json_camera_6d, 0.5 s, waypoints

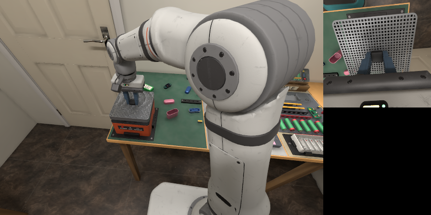R -122 -27 609, 0 67 74, -99 -8 7, 25. Base. Head 8 48. Camera 579, 0 -67 -74
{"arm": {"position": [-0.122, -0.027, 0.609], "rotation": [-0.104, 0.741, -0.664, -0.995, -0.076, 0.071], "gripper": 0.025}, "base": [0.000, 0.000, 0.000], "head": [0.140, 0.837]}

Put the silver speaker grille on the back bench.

{"arm": {"position": [0.041, 0.024, 0.553], "rotation": [-0.104, 0.741, -0.663, -0.995, -0.076, 0.071], "gripper": 0.001}, "base": [0.000, 0.000, 0.000], "head": [0.140, 0.838]}
